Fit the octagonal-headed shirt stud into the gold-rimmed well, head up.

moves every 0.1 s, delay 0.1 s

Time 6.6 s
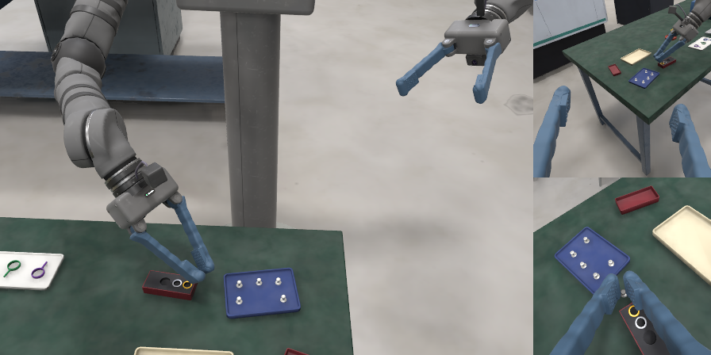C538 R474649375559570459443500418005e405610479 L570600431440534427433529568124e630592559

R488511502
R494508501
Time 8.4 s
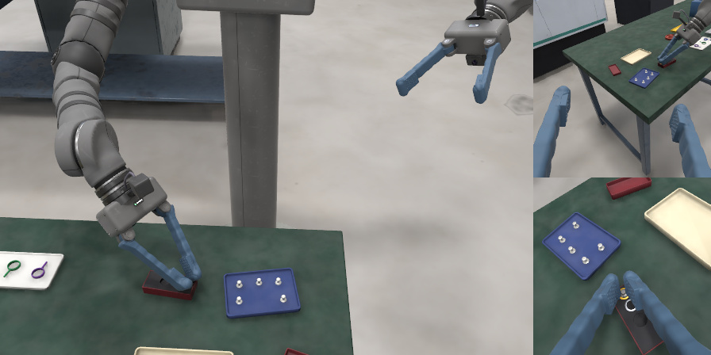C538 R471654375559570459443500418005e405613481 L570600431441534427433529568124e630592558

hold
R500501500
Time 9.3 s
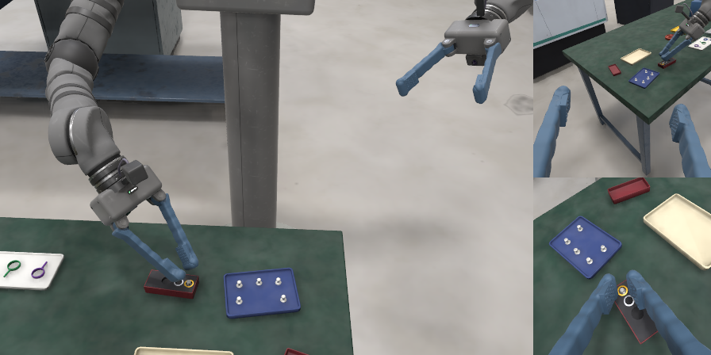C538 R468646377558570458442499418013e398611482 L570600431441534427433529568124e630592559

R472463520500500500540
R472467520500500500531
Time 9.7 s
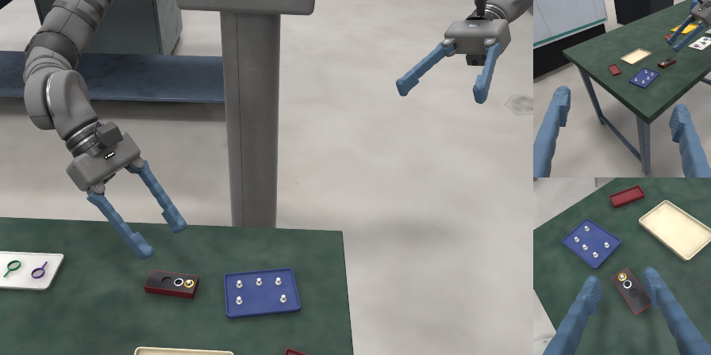C538 R460636383558570458442499419053e389609485 L570600431440534427433529568124e630592559

R490490507
R496496503
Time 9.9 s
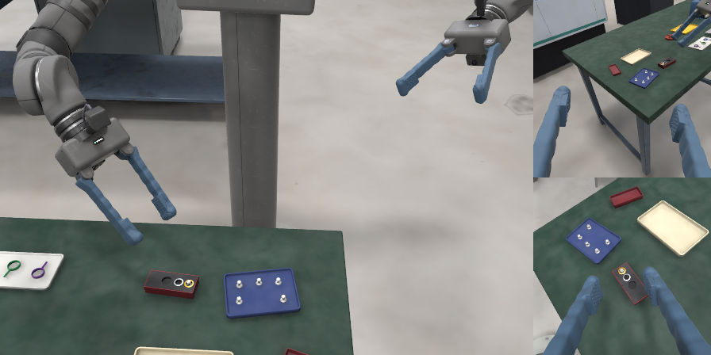C538 R456632386558570458442499419058e385608487 L570600431440534427433529568124e630592559

hold
hold
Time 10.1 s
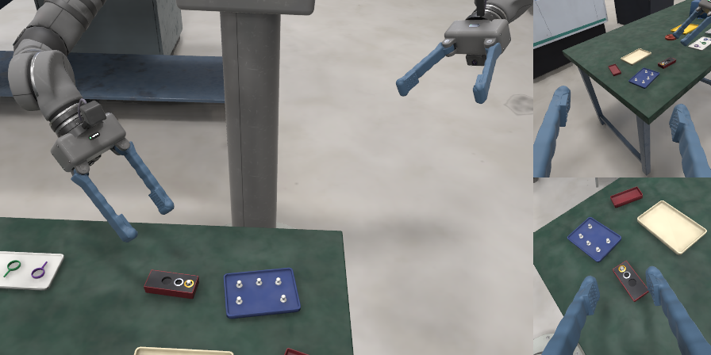C538 R456631386558570458442499419060e384607487 L570600431441534427433529568124e630592559

hold
hold
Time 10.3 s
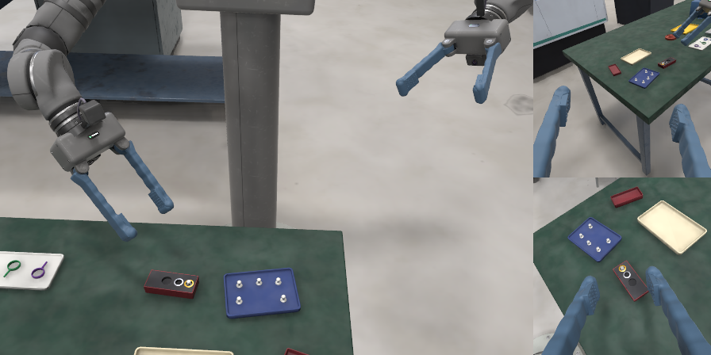C538 R456631386558570458442499419060e384607487 L570600431441534427433529568124e630592559

hold
hold
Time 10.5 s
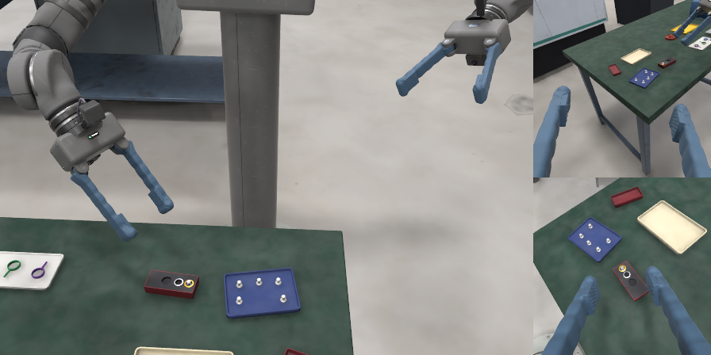C538 R456631386558570458442499418060e384607487 L570600431441534427433529568124e630592559

hold
hold
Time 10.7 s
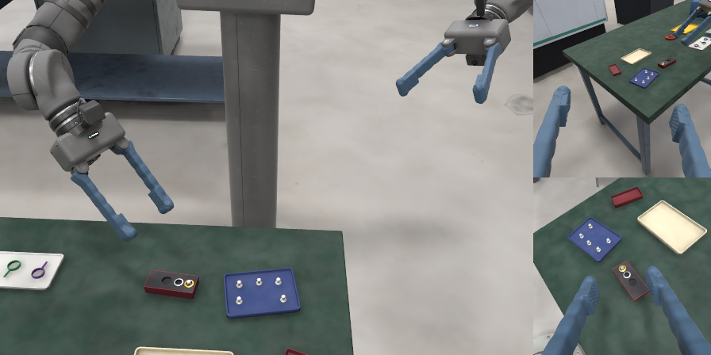C538 R456631386558570458442499418060e384607487 L570600431441534427433529568124e630592559

hold
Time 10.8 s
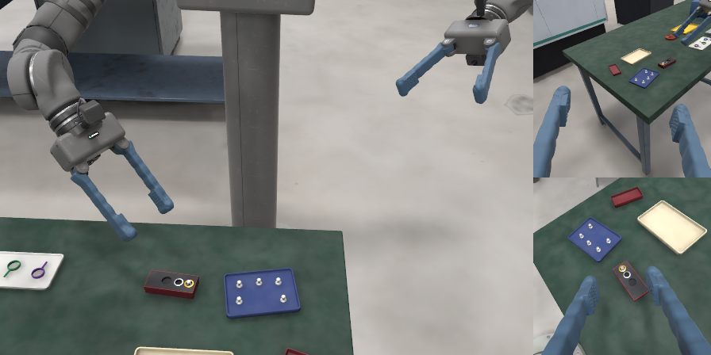C538 R456631386558570458442499418060e384607487 L570600431441534427433529568124e630592559

hold
hold
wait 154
done
